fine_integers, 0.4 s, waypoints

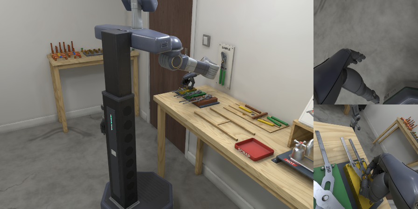R 518 28 893, -2 3 -100, -42 91 3, 4, tips 18 33 106, 19 61 108, 6 44 74, -10 40 66, -21 39 59. L 107 468 496, -9 -47 -88, -15 -87 48, 96, tips 15 12 123, 21 -106 124, 4 -106 125, -13 -107 122, -28 -104 102. Base. Camera -948 -1185 1612, 63 66 -41, 72 -69 0
51838,2805,89313,6668,-30606,-495,432,1774,3307,10643,1853,6120,10847,645,4356,7428,-982,4014,6594,-2100,3875,5938,10749,46803,49570,26345,-2244,-705,9600,1506,1204,12307,2109,-10568,12423,399,-10621,12530,-1252,-10689,12155,-2813,-10438,10222,0,0,0

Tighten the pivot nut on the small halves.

51754,2989,89349,9295,-29857,-657,61,1801,3589,10405,1880,5532,10545,645,4358,7129,-981,4009,6399,-2097,3971,5737,10739,46836,49544,26343,-2244,-702,9600,1506,1204,12307,2109,-10567,12423,399,-10621,12530,-1253,-10689,12155,-2813,-10437,10222,4,1,3
